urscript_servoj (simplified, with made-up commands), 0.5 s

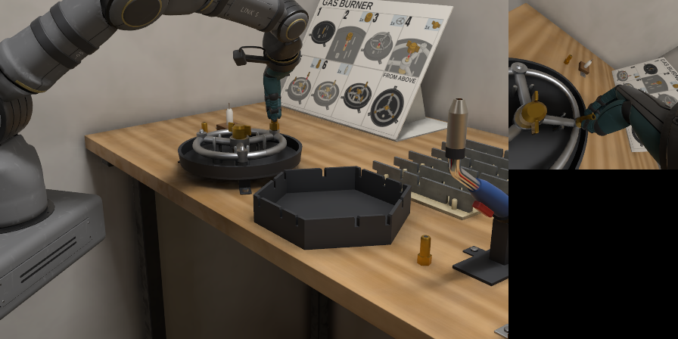R joints 78 49 55 79 -9 49 -59, 500 -278 944, 0 -1 -100, 93 38 -1, 7, tips 13 29 105, 18 48 106, 3 48 105. Torso joints 524. Base. Camera -659 -649 1255, 89 32 -33, 33 -94 -2
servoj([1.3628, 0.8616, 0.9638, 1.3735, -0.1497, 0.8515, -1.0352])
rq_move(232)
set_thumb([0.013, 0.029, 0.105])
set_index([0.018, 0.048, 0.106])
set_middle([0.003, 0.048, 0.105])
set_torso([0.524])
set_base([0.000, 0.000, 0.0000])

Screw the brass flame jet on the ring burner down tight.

servoj([1.3761, 0.8364, 0.9510, 1.4088, -0.1332, 0.8088, -0.9899])
rq_move(255)
set_thumb([0.013, 0.041, 0.101])
set_index([0.017, 0.038, 0.102])
set_middle([0.004, 0.044, 0.103])
set_base([0.000, 0.000, -0.0002])
